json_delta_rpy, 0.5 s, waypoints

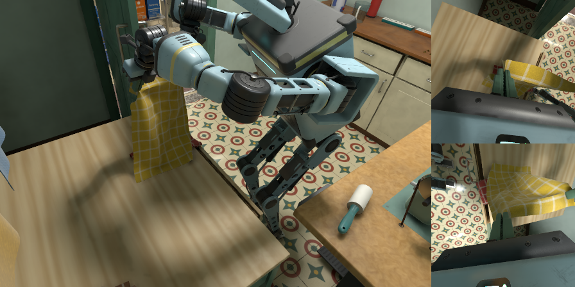R 433 -119 477, 28 14 -95, 87 39 32, 2. L 605 -43 478, 26 -40 -88, -91 -40 -9, 3. Base. Camera 670 791 974, -29 -68 -68, -93 36 4

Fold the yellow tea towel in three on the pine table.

{"right": {"position": {"x": -7.4, "y": 19.5, "z": 50.2}, "rotation": {"roll": 3.4, "pitch": 8.5, "yaw": 1.9}, "grip": 0.03}, "left": {"position": {"x": -9.7, "y": 20.5, "z": 29.3}, "rotation": {"roll": -1.4, "pitch": -1.3, "yaw": -0.4}, "grip": 0.05}}
